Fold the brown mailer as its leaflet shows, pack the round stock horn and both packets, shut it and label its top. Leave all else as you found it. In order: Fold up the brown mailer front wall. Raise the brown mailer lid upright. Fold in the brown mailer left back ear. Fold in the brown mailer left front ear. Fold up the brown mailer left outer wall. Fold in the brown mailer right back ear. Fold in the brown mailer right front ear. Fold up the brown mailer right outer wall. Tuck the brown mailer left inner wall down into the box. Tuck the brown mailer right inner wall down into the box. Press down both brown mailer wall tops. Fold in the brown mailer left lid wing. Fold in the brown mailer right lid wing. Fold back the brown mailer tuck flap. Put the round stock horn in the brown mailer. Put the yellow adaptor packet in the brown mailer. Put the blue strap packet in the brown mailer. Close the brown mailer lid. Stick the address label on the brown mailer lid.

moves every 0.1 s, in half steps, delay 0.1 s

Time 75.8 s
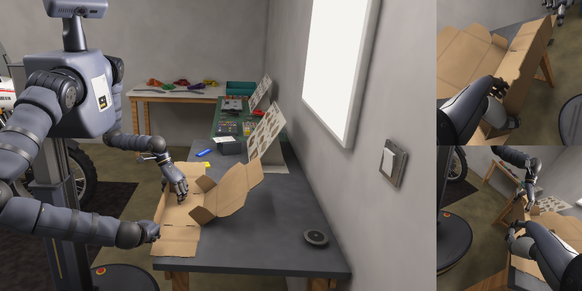C522 R445665451503597525510475596000t533578594i529610621m505540564r491537559l478538554e382587389 L455664525495600504421494561066t515491624i521405625m504415625r488418622l473416609e379625590

R566494514484488501500
R566490521480484501500i499499501
R562490533477484501500
R553488546478484500500i498500501
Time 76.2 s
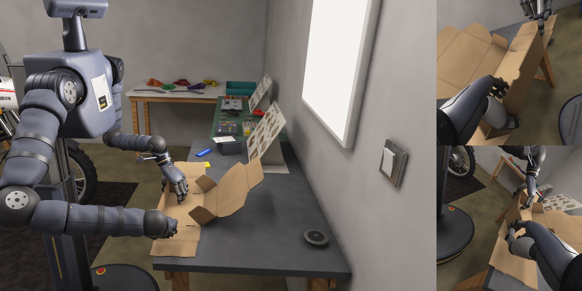C522 R458664455501599515502485599000t533578594i530610621m505540564r491537559l478538554e394593394 L455664525495600504421494561066t515491624i521405625m504415625r488418622l473416609e379625590

R543490554479484498500
R528494562486482500500
R515496566493482500500i499502499
R496498565498482499500
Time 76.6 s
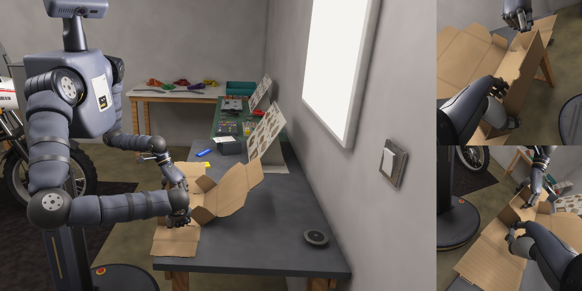C522 R467662465500600501489499599000t533578594i528609622m505540564r491537559l478538554e408599401 L455664525495600504421494561066t515491624i521406625m504415625r488418622l473416609e379625590

R484498562500482500500
R480500544500488500500
R487500523
R489502509i501502499
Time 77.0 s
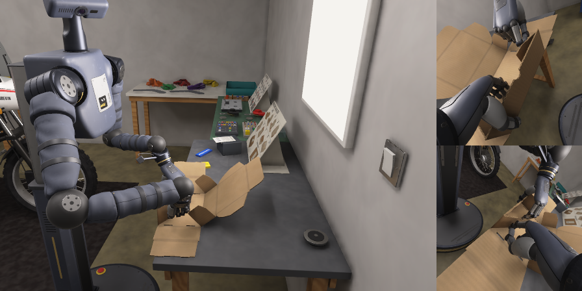C522 R465662477500600499477501597000t533578594i528609622m505540564r491537559l478538554e413602407 L455664525495600503421494561066t515491624i521406625m504415625r488418622l473416609e379625590

R491500506502500501500
R492500504
R495500504i501501499
R496502502
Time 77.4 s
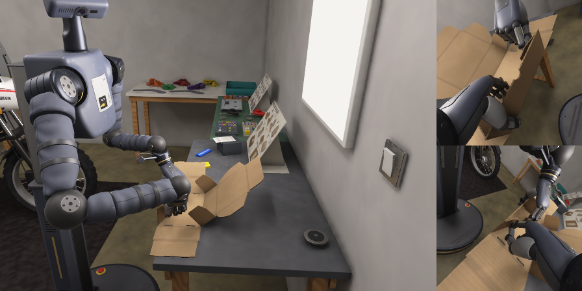C522 R462662479500600500477500597000t533578594i528610621m505540564r491537559l478538554e411603407 L455664525495600504421494561066t515491624i521406625m504415625r488418622l473416609e379625590

R498502503i501501499
R499500502
Ri501500500
Ri501499500
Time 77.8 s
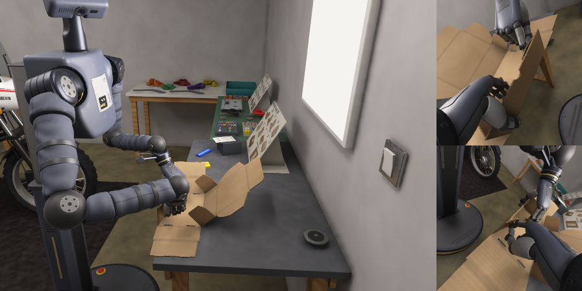C522 R461662479500600500477500597000t533578594i529610621m505540564r491537559l478538554e411603407 L455664525495600504421494561066t515491624i521406625m504415625r488418622l473416609e379625590

hold
R504500498
R519500476500506500500i501499501
R534500450500512500500
R529500430502518501500i500499501
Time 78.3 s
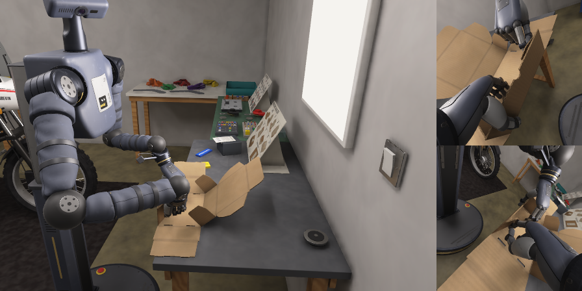C522 R463662477500600500479500598000t533578594i529609621m505540564r491537559l478538554e411602406 L455664525495600503421494561066t515491624i521405625m504415625r488418622l473416609e379625590

R508502421504522501500i500501500
R478506415512526501500i499502500
R454510415522530500500e414450439
R435506432526538498500
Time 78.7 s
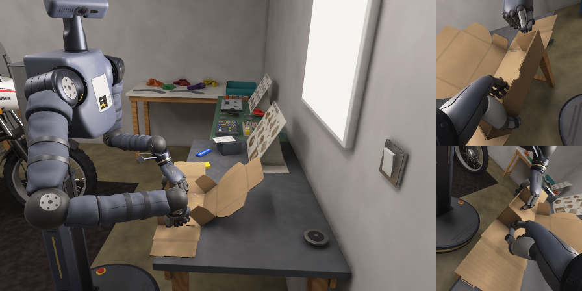C522 R465662463500600503491497600000t533578594i529609622m505540564r491537559l478538554e403596398 L455664525495600503421494561066t515491624i521406625m504415625r488418622l473416609e379625590

R425500454523544494500
R424498470521544495500e407428458
R430500479519542496500e422436473
R438502484518542495500
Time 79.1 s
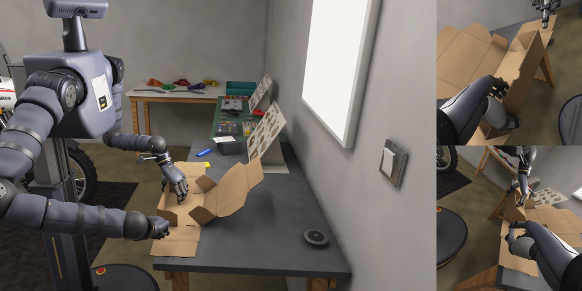C522 R449662450507598521523478595000t533578594i529610622m505540564r491537559l478538554e382582387 L455664525495600504421494561066t515491624i521405625m504415625r488418622l473416609e379625590

R446510497517546492500
R451518508518550488500
R460522516517550485500
R466526521516552484500
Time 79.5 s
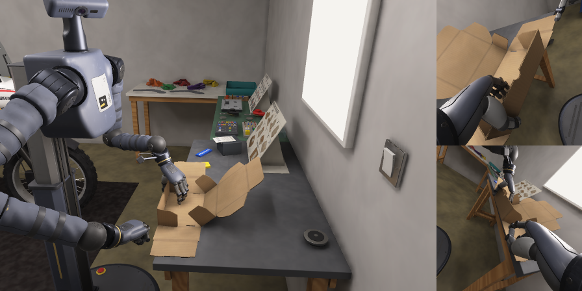C522 R438664449522593529551464578000t533578594i529610622m505540564r491537559l478538554e361580390 L455664525495600503421494561066t515491624i521406625m504415625r488418622l473416609e379625590

R473528525516552484500
R475530526517550482500e393562664
R480536530515550481500e419558682
R485546529515550479500e453558693
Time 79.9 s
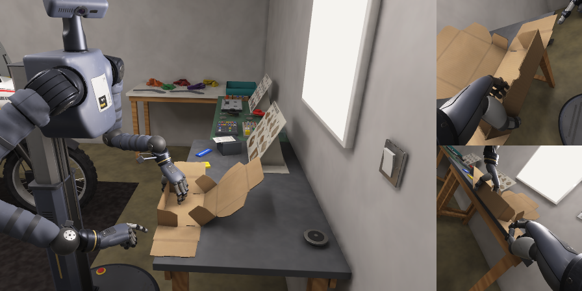C522 R432669454544585528570448549000t533578594i529610622m505540564r491537559l478538554e334593419 L455664525495600504421494561066t515491624i521406625m504415625r488418622l473416609e379625590

R499564526511546476500
R517570524509538477500
R536548518506524485500
R546518507503510495500
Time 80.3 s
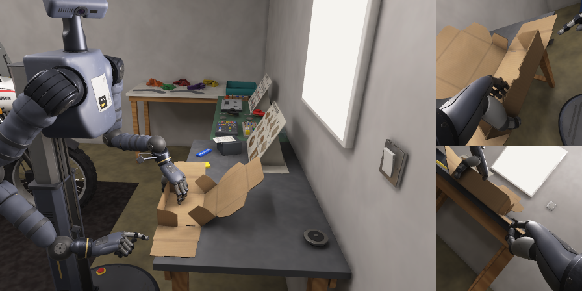C522 R431679458563576518572435523000t533578594i529610622m505540564r491537559l478538554e332606457 L455664525495600504421494561066t515491624i521405625m504415625r488418622l473416609e379625590

R537492499
R527476496499498504500
R521464495498494511500i500500499e482484452
R522458493495486514500i500500499
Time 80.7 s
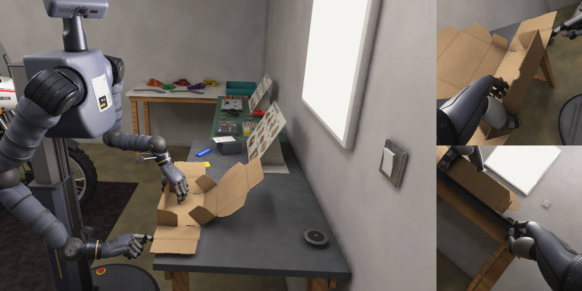C522 R440681459567573515571431516000t533578594i529609622m505540564r491537559l478538554e336610459 L455664525495600504421494561066t515491624i521406625m504415625r488418622l473416609e379625590

R524456493495476514500
R526458494498466511500i500505498
R524458500498460506500
R522460507499456504500i500505498e553472366
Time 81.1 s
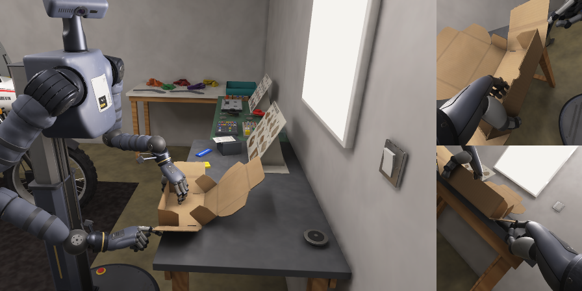C522 R444672458557579523573439530000t533578594i528606622m505540564r491537559l478538554e335605437 L455664525495600504421494560067t516492624i521405625m504414624r488418622l473416609e379625590

R521462515499452502500i500505498e566474378
R520470516500454500500e571478403
R515480513502468501500
R510490510502482501500
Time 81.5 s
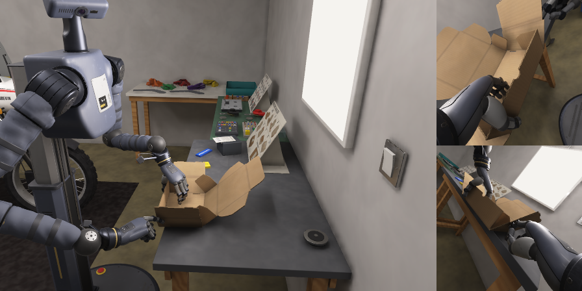C522 R448664460545580539560440554000t533578594i528609621m505540564r491537559l478538554e348600413 L455664525495600504421494560067t515492624i521405625m504414625r488418622l473416609e379625590

R506494509500488500500
R504496508500490500500i502503499
R503498507
R502498504
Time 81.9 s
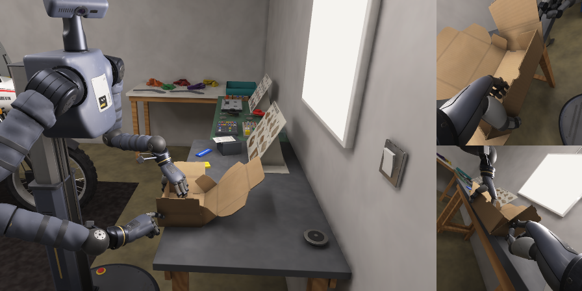C522 R449663462540580544554440559000t533578594i528610621m505540564r491537559l478538554e354599407 L455664525495600504421494561067t515492624i521405625m504415625r488418622l473416609e379625590

Ri502503499
Ri502503499
hold
hold
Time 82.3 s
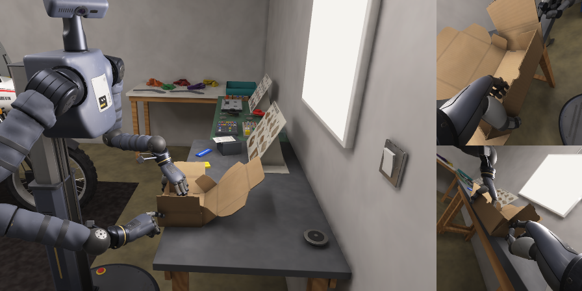C522 R449662463540580545554440560000t533578594i528610621m505540564r491537559l478538554e354599407 L455664525495600504421494561067t515492624i521405625m504415625r488418622l473416609e379625590

R490514490501522498500i502502499
R474530478501544498500
R456540475499550502500
R445538477496540502500e420500596
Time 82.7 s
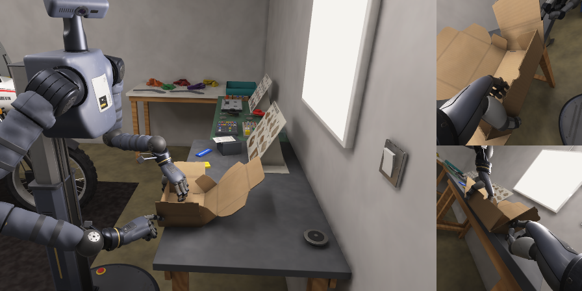C522 R447665460547579539561439550000t533578594i530612621m505540564r491537559l478538554e346601416 L455664525495600504421494561066t515492624i521405625m504415625r488418622l473416609e379625590

R435512478495510504500e446470526
R436476476494478505500i499499501e478440444
R467434467492458509500i499498501e521412374
R503406463491450513500e559400349
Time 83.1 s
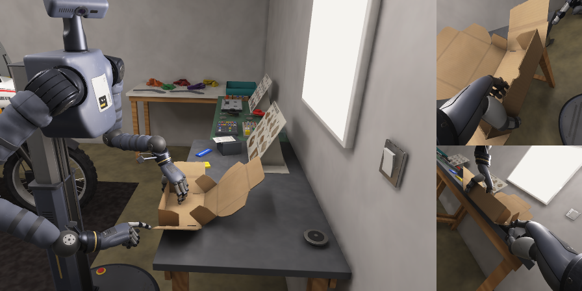C522 R434667455548582532567442547000t533578594i530612620m505540564r491537559l478538554e334595421 L455664525495600504421494561067t515491624i521405625m504414624r488418622l473416609e379625590

R534394468490448515500i499499500e594404356
R552402480493450514500e611422384
R562436506499460516500e616462422
R561472527504472519500e615496453
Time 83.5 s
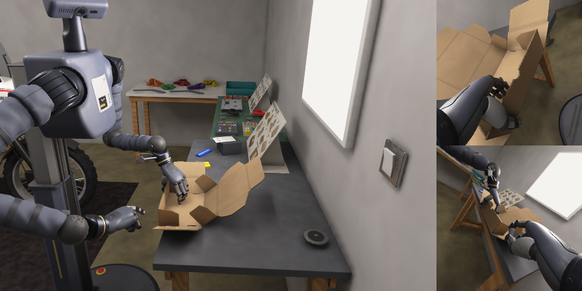C522 R437647449526588540550452572000t533578594i529610621m505540564r491537559l478538554e351575392 L455664525495600504421494561066t515491624i521405625m504415625r488418622l473416609e379625590

R559490538505478521500e602524478
R558494542506478519500e585552503
R559498548505480521500e575578525
R560500553505480521500e574592544
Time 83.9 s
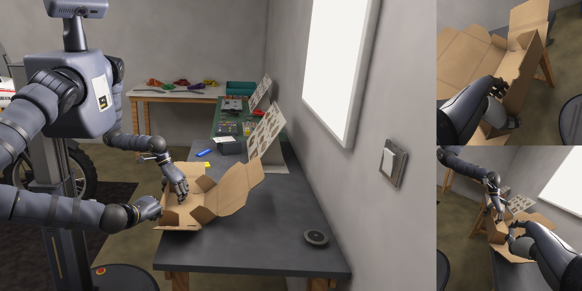C522 R449643456505589546542456580000t533578594i529610621m505540564r491537559l478538554e373579387 L455664525495600504421494561066t515491624i521405625m504415625r488418622l473416609e379625590

R569502559507478522500e587604564
R584504572508474527500e617610592
R597506585509470533500e651588606
R600504590511466534500
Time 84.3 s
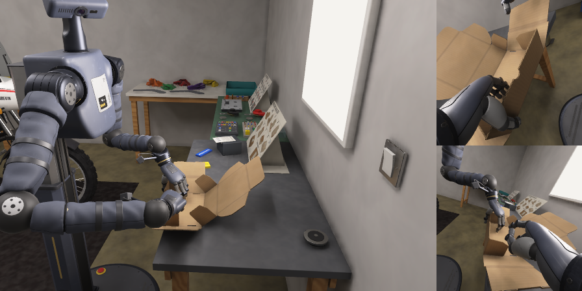C522 R462644469481585550535459584000t533578594i529610621m505540564r491537559l478538554e392601400 L455664525495600504421494561067t515491624i521405625m504414625r488418622l473416609e379625590

R586502576508470527500
R549500541504484515500
R515500510
R498500496
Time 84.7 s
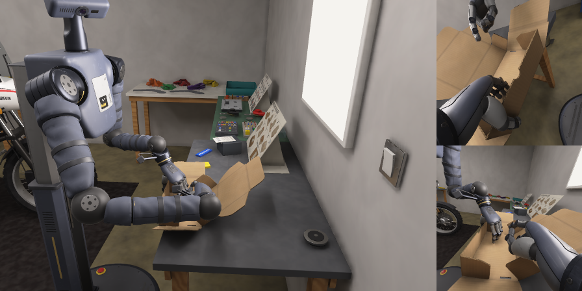C522 R478644484455575548526460588000t533578594i529610621m505540564r491537559l478538554e421607419 L455664525495600503421494561066t515491624i521405625m504415624r488418622l473416609e379625590

hold
Ri500501500
Rt507504499i500509496m500498512r500499503
Rt517511495i499520488m500512545r499500526l500498511
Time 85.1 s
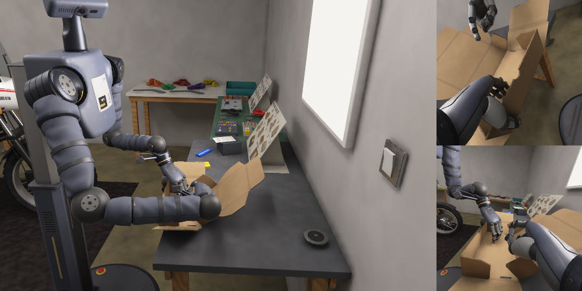C522 R477644484456576548526460588000t533578594i529611621m505540564r491537559l478538554e421607419 L455664525495600504421494561066t515491624i521405625m504415625r488418622l473416609e379625590

Rt520518489i498524483m499563561r496532558l495511539
Rt515521482i498523481m499608529r493589548l484553548
Rt507516483m499595498r493606512l480581523
Rt500509489i500508492r495577482l485569496
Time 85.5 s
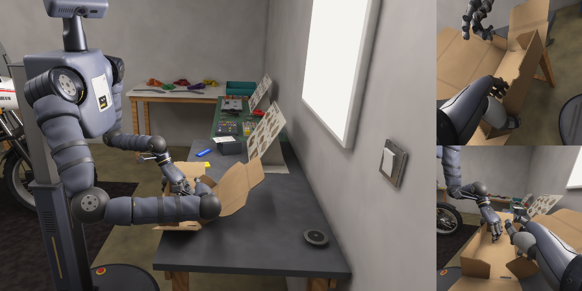C522 R477644484456576548526460588006t555595585i527636605m505596628r487567617l474548594e421607419 L455664525495600504421494561066t515491624i521405625m504415625r488418622l473416609e379625590

Ri500503497m500515489l494534484
Rm500507494r500507492l501513489
R503510502m500506495r500502497l501508493
R505530503t500500501m500505495
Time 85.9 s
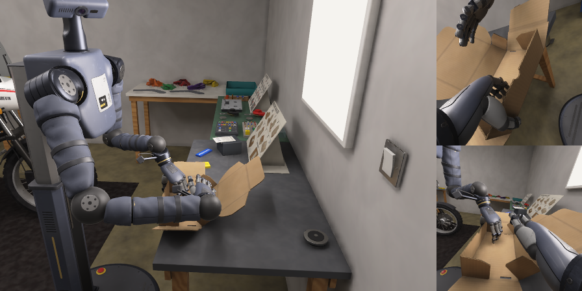C522 R477644484456576548526460588028t555604574i527644597m504649607r482643600l459618590e421607419 L455664525495600504421494561066t515491624i521405625m504415625r488418622l473416609e379625590

R505548503500498500500r500501499
R503552502t501500500l500501499
R501546503500498500500t500500499l500501498
R494532501t501500499
